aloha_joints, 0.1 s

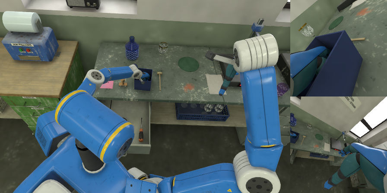R joints 121 72 -51 82 94 -115 40, 472 -240 856, 0 0 -100, 100 0 0, 96, tips 15 -12 123, 21 106 124, 4 106 125. L joints 72 41 -94 46 95 -30 19, 764 266 197, -4 -5 -100, -100 7 4, 26, tips 16 -18 106, 16 -75 107, 6 -43 74. Torso joints 667. Base. Camera -35 -234 1317, 51 31 -81, 57 -82 5
[1.253, 0.722, -1.647, 0.795, 1.651, -0.518, 0.340, 0.28, 0.016, -0.018, 0.106, 0.016, -0.075, 0.107, 0.006, -0.043, 0.074, 2.108, 1.253, -0.895, 1.423, 1.633, -2.013, 0.694, 1.00, 0.015, -0.012, 0.123, 0.021, 0.106, 0.124, 0.004, 0.106, 0.125, 0.667, 0.000, 0.000, 0.000]

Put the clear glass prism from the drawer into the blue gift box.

[1.267, 0.742, -1.649, 0.824, 1.641, -0.528, 0.358, 0.28, 0.016, -0.018, 0.106, 0.016, -0.075, 0.107, 0.006, -0.044, 0.074, 2.108, 1.254, -0.894, 1.424, 1.633, -2.013, 0.694, 1.00, 0.015, -0.012, 0.123, 0.021, 0.106, 0.124, 0.004, 0.106, 0.125, 0.667, 0.000, 0.000, 0.000]
